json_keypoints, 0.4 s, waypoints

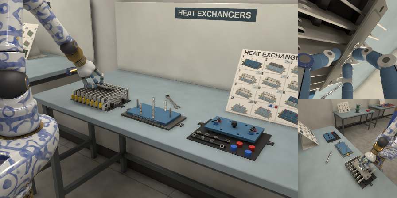R 529 -89 89, 54 -22 -81, 75 -31 58, 22, tips 0 -20 146, 16 9 147, -16 9 146. Base. Camera -675 -660 496, 91 23 -35, 24 -97 -1
{"arm": {"points": [464.8, -62.7, 186.8, 513.5, -82.5, 76.9, 544.8, -95.6, 101.1], "thumb": [0.0, -20.3, 146.4], "index": [15.8, 9.0, 146.6], "middle": [-15.7, 9.0, 146.5]}, "base": [0.0, 0.0, 0.000]}

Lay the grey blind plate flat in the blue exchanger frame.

{"arm": {"points": [457.0, -59.7, 177.7, 505.5, -79.4, 67.7, 537.1, -92.6, 92.0], "thumb": [0.0, -19.5, 146.4], "index": [15.6, 9.2, 146.3], "middle": [-16.0, 9.2, 146.2]}}
